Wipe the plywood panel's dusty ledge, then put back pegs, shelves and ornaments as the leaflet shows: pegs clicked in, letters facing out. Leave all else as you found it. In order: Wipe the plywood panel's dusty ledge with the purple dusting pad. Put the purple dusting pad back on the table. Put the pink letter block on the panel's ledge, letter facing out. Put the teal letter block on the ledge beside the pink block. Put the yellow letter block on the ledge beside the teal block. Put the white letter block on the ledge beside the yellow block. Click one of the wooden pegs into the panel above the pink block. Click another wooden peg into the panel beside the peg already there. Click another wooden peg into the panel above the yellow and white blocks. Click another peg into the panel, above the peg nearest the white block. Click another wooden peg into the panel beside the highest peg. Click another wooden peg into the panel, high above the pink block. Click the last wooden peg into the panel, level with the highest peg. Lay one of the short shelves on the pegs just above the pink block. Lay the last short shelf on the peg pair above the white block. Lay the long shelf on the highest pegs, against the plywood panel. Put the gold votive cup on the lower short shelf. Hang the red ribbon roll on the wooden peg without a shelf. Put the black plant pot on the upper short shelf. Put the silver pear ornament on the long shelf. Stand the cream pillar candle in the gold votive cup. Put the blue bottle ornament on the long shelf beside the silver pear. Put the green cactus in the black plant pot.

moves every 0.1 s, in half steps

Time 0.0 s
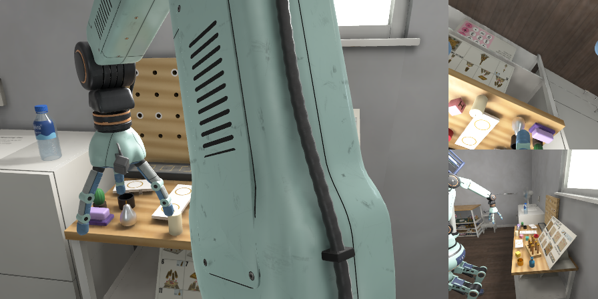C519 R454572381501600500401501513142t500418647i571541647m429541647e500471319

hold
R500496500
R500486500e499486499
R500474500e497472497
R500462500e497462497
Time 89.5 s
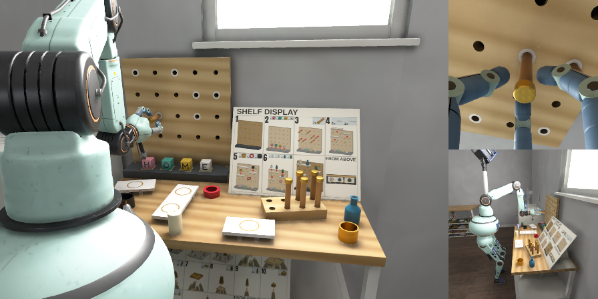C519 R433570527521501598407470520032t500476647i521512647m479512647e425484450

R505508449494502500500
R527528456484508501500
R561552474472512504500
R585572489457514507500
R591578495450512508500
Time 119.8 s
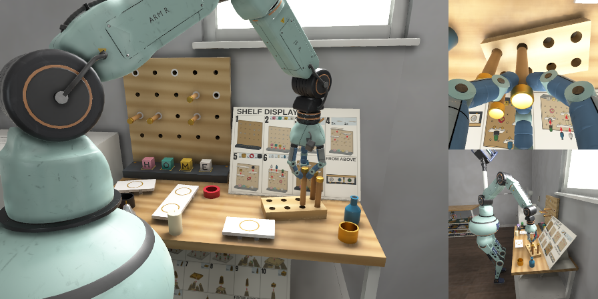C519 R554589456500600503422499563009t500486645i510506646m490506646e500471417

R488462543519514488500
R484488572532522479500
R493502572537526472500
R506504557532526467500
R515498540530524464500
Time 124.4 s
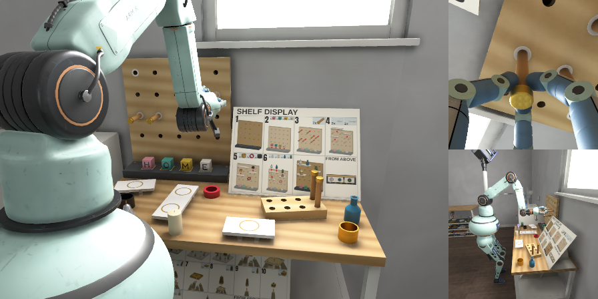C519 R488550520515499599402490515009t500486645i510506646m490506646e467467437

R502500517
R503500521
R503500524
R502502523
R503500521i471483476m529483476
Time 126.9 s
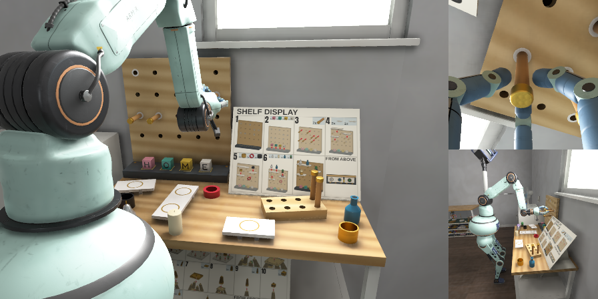C519 R488550521515499599402490515028t500476646i518511646m482511646e467468437

R499500496
R497500479
R496500460
R505508449496504501500
R522518447491510502500
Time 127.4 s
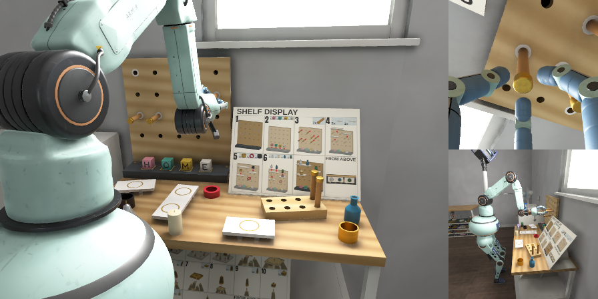C519 R488551513516500599402490516033t500476647i521512647m479512646e468466436

R556538457483518505500
R589558470473526509500
R604566475470532512500
R607564472470534514500
R606562468471534519500
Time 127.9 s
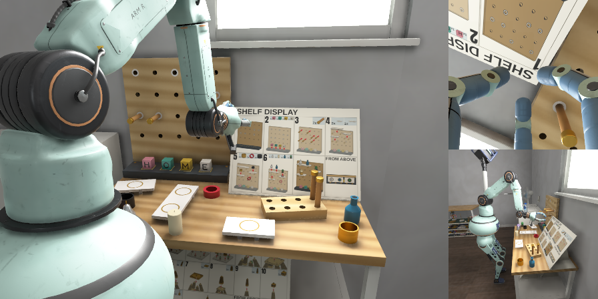C519 R511566504538524590410488541033t500476647i521512647m479512646e475466433

R608560463471536521500
R608558461471538524500
R606554459471536527500
R603546465470534530500
R599536471472530531500
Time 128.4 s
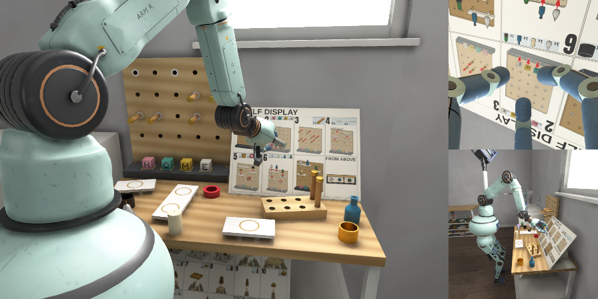C519 R541582493553555564431485571033t500476647i521512647m479512646e483467428

R590524477472524531500
R584514477473520530500
R576502473475518529500
R566494469475514529500
R561486460473514530500
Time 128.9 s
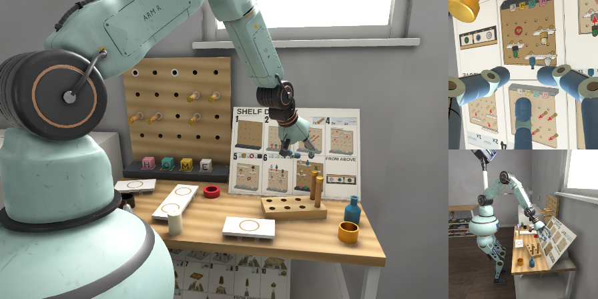C519 R563586485544581538450487585033t500476647i521512647m479512646e492469423

R554482450473514530500
R545484437472514531500
R528492430472516534500
R506508424471518540500
R488522424471518543500
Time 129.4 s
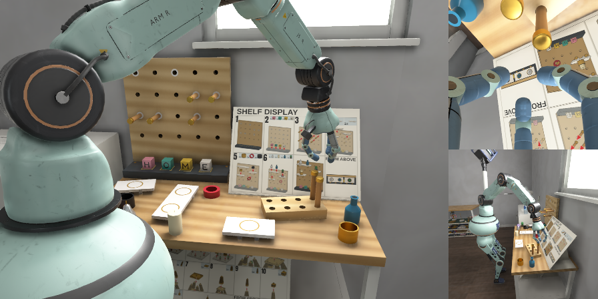C519 R571584467519598511465496594033t500476647i521512647m479512646e501474418

R477530440477514537500
R475528458485510528500
R482518478492506515500
hold
hold
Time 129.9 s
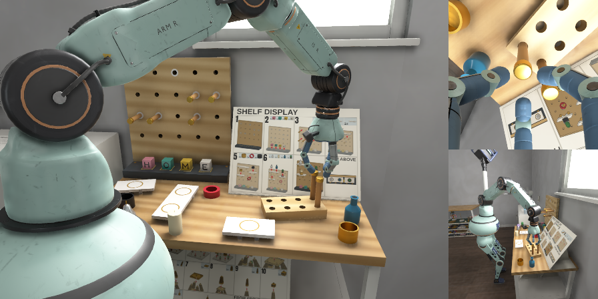C519 R566589457499600498474501596033t500476647i521512647m479512646e505480417

hold
R499512499501500499500
R496524496503500497500
R496530496504498496500
R497532497
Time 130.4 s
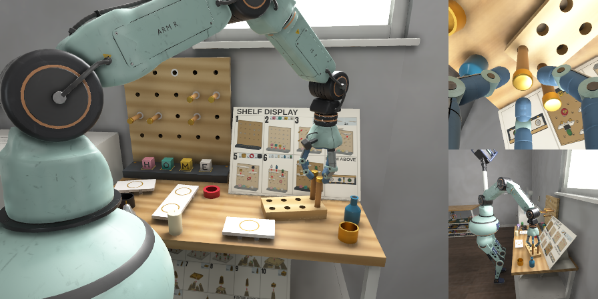C519 R566594457501600501473500596033t500476647i521512647m479512646e506481417

R500532497501500499500
R499530499
R500516500
hold
hold
Rt500505500i495497500m504498501
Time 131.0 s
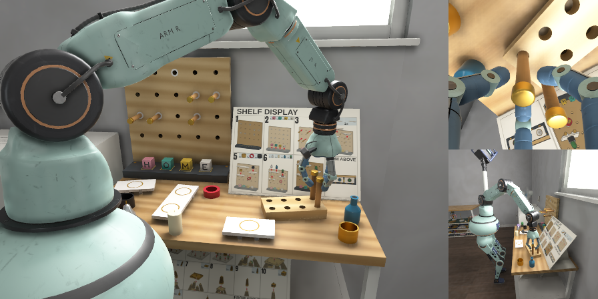C519 R566599456501600501473499596033t500476647i521512647m479512646e507484418

hold
Rt500505500i495497499m504498500
Rt500505500i495497500m505497500
Rt500505500i495497500m505497500
Rt500505500m505497500
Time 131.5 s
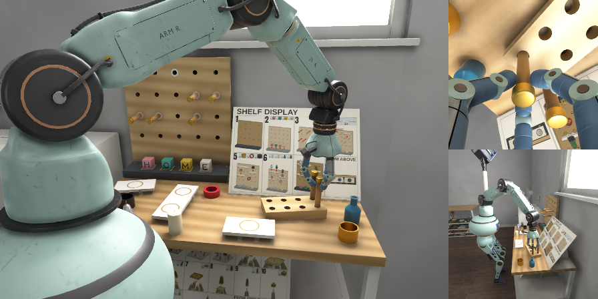C519 R566599456501600501473499596016t500484647i514508647m486509647e507484418

Rt500505500i495497500m505497500
Rt500500499i500500499m506497499
Rt500509495i487492492m513492492
Rt500519489i476486483m524486483
R500498500t500526484i468482474m530482474
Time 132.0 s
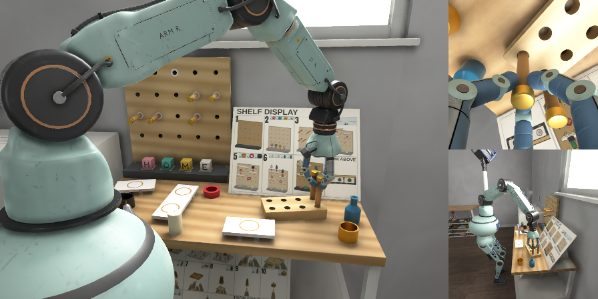C519 R566599456501600501473499596010t500487646i511506646m489506646e507484418

R500480500
R500458500m529483476
R493442501
R479440506498498504500
R440456520495496507500
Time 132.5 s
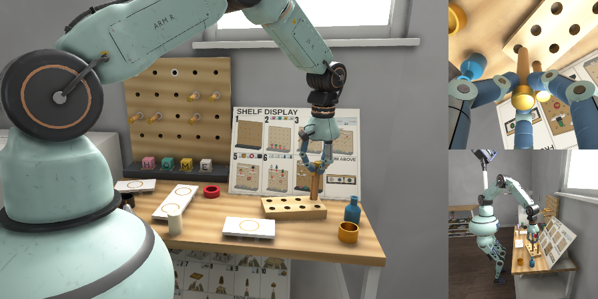C519 R562586457499600500472500596009t500487646i511506646m490507646e503476417

R401478534495494510500
R379494546497494511500
R378502550500496511500
R379506554504498510500
R380504559508502509500
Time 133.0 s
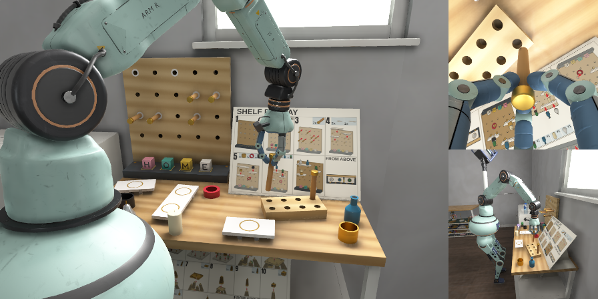C519 R530586470491600500469497595009t500487646i511506646m490507646e490467423

R381502563512504508500
R384502563514506506500
R384502566517506501500
R387500566520508498500
R383498567524510494500
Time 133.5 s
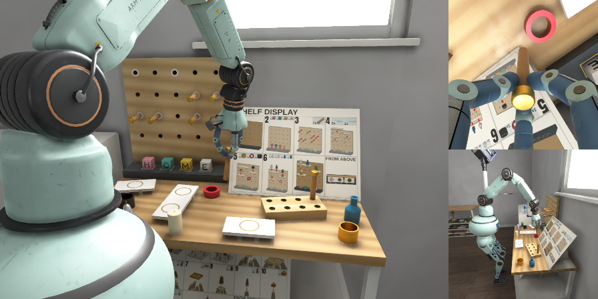C519 R499586488491598516475483595009t500487646i511506646m490507646e475461429

R384496566527510488500
R387492563530512483500i470482475m528482476
R389488559535514479500
R396482550538514476500
R408478539539512475500
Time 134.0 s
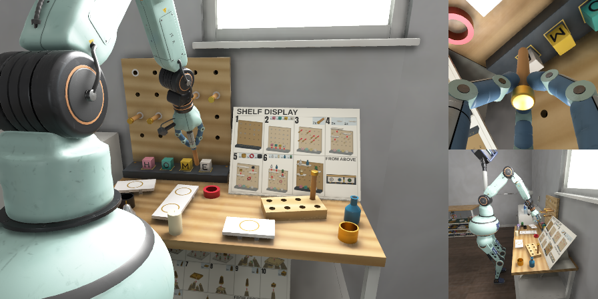C519 R470583504512589545479458588009t500487646i511506646m490506646e454454431

R420470528538512473500
R425462522538510470500
R430452513538504470500
R429444508542500469500
R423434505545496469500
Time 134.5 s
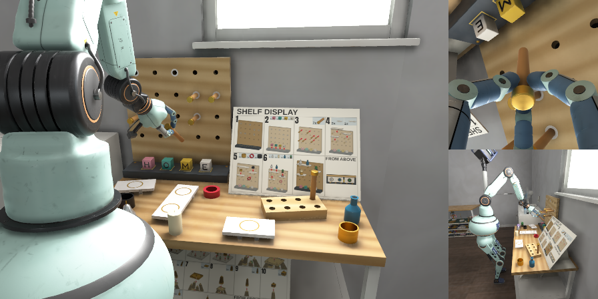C519 R451570510535561572469435570009t500487646i511506646m490506646e435452430

R415424508545490469500
R410416518546484474500
R412414529545480481500
R416414539542476486500
R423418541537476490500
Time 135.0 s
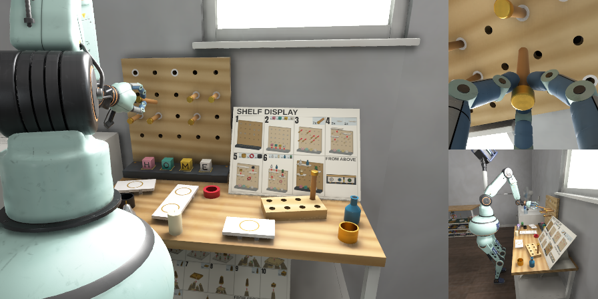C519 R427546517529521593447422534009t500487646i511506646m490506646e422452428

R433430537531480493500
R449446528523484495500
R464458520519488497500t501525484i471481475m528481476
R474466516514490498500
R477472513511492498500
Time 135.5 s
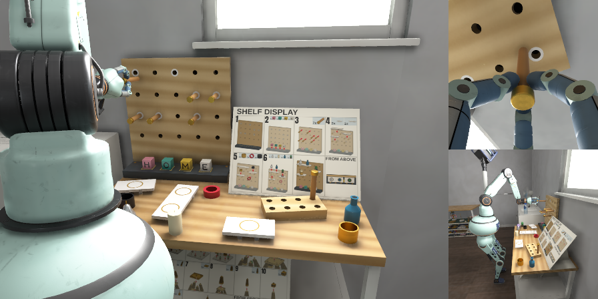C519 R416533523518503598441420513009t500487646i511506646m490506646e419452428

R480474510510492499500
R488486505
R497496503503498500500
hold
hold
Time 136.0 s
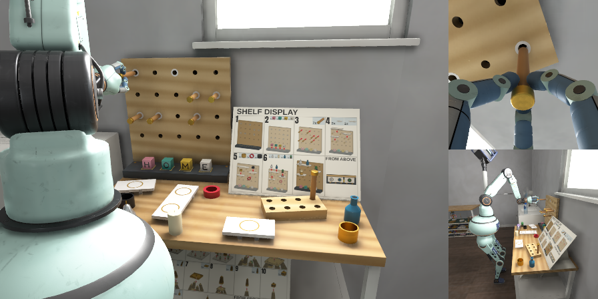C519 R413530524515499599441420508009t500487646i511506646m490506646e419452428

hold
R501500504
R501500510501502499500
R500502511501504499500
R500502511
R501502510
